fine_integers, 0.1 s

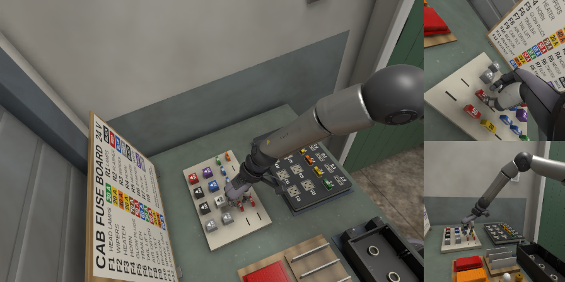R 564 -398 62, 0 0 -100, 100 3 0, 9, tips 12 24 104, 13 54 105, 5 36 62, -8 34 55. Base. Camera 619 -99 737, -7 -64 -77, -93 32 -19
56432,-39826,6154,-21897,-22508,-75,862,1242,2426,10436,1283,5448,10516,527,3648,6218,-835,3365,5509,0,0,0

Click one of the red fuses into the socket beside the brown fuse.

56341,-39846,4661,-21897,-22510,-74,731,1248,2630,10436,1277,5292,10516,559,3730,6155,-838,3400,5465,-5,-12,-1
